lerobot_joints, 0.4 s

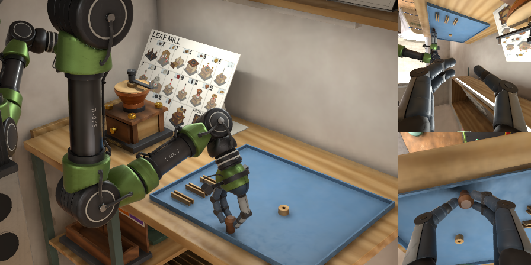R joints 5 -13 118 -38 -101 -99, 365 -308 43, 0 4 -100, 9 99 4, 21, tips 0 -19 145, 12 19 146, -12 19 147. L joints 42 -14 138 63 -80 -159, 415 230 292, 37 -83 -41, 92 38 6, 33, tips 0 26 146, 12 -25 146, -12 -25 146. Torso joints 713. Base. Camera -564 -1135 880, 64 64 -44, 70 -72 -3
{"right_j1.pos": 5.1, "right_j2.pos": -13.5, "right_j3.pos": 117.7, "right_j4.pos": -38.4, "right_j5.pos": -101.3, "right_j6.pos": -98.8, "right_grip.pos": 17, "right_thumb_x.pos": 0.0, "right_thumb_y.pos": -19.2, "right_thumb_z.pos": 144.6, "right_index_x.pos": 11.5, "right_index_y.pos": 18.7, "right_index_z.pos": 146.0, "right_middle_x.pos": -11.5, "right_middle_y.pos": 19.5, "right_middle_z.pos": 146.5, "left_j1.pos": 42.0, "left_j2.pos": -14.2, "left_j3.pos": 137.7, "left_j4.pos": 63.1, "left_j5.pos": -80.2, "left_j6.pos": -159.5, "left_grip.pos": 26, "left_thumb_x.pos": 0.0, "left_thumb_y.pos": 25.5, "left_thumb_z.pos": 145.7, "left_index_x.pos": 11.5, "left_index_y.pos": -24.6, "left_index_z.pos": 146.4, "left_middle_x.pos": -11.5, "left_middle_y.pos": -25.0, "left_middle_z.pos": 146.1, "t1.pos": 713.1, "forward.pos": 0.0, "left.pos": 0.0, "turn_left.pos": 0.0}

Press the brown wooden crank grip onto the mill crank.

{"right_j1.pos": -5.0, "right_j2.pos": -10.1, "right_j3.pos": 122.3, "right_j4.pos": -40.2, "right_j5.pos": -106.5, "right_j6.pos": -104.4, "right_grip.pos": 5, "right_thumb_x.pos": 0.0, "right_thumb_y.pos": -8.3, "right_thumb_z.pos": 140.7, "right_index_x.pos": 11.5, "right_index_y.pos": 10.2, "right_index_z.pos": 143.4, "right_middle_x.pos": -11.5, "right_middle_y.pos": 9.8, "right_middle_z.pos": 143.6, "left_j1.pos": 42.0, "left_j2.pos": -14.1, "left_j3.pos": 137.7, "left_j4.pos": 63.1, "left_j5.pos": -80.2, "left_j6.pos": -159.5, "left_grip.pos": 27, "left_thumb_x.pos": 0.0, "left_thumb_y.pos": 26.1, "left_thumb_z.pos": 145.3, "left_index_x.pos": 11.5, "left_index_y.pos": -24.5, "left_index_z.pos": 146.3, "left_middle_x.pos": -11.5, "left_middle_y.pos": -24.9, "left_middle_z.pos": 146.1, "t1.pos": 713.1, "forward.pos": 0.0, "left.pos": -0.1, "turn_left.pos": 0.0}
